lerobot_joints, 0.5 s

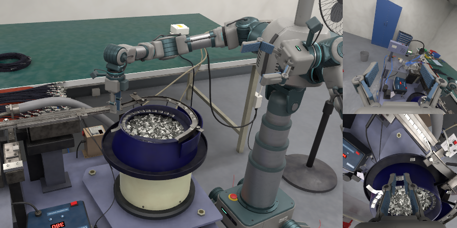R joints 72 33 -57 72 -114 102 81, 611 -260 124, 2 1 -100, -77 -64 -2, 18. L joints 54 53 0 132 -130 77 49, 509 313 523, 98 -20 -7, -17 -93 32, 96. Torso joints 323. Base. Camera 1035 860 815, -44 -74 -51, -87 48 6
{"right_j1.pos": 72.1, "right_j2.pos": 33.0, "right_j3.pos": -57.1, "right_j4.pos": 71.6, "right_j5.pos": -114.5, "right_j6.pos": 101.5, "right_j7.pos": 80.8, "right_grip.pos": 19, "left_j1.pos": 53.8, "left_j2.pos": 53.1, "left_j3.pos": -0.5, "left_j4.pos": 131.5, "left_j5.pos": -129.7, "left_j6.pos": 77.1, "left_j7.pos": 48.8, "left_grip.pos": 100, "t1.pos": 323.0, "forward.pos": 0.0, "left.pos": 0.0, "turn_left.pos": 0.0}

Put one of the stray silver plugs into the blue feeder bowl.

{"right_j1.pos": 71.6, "right_j2.pos": 35.4, "right_j3.pos": -63.1, "right_j4.pos": 90.0, "right_j5.pos": -108.5, "right_j6.pos": 102.1, "right_j7.pos": 98.4, "right_grip.pos": 16, "left_j1.pos": 53.7, "left_j2.pos": 53.0, "left_j3.pos": -0.6, "left_j4.pos": 131.5, "left_j5.pos": -129.8, "left_j6.pos": 77.1, "left_j7.pos": 48.7, "left_grip.pos": 100, "t1.pos": 323.4, "forward.pos": -0.1, "left.pos": -0.2, "turn_left.pos": 0.0}
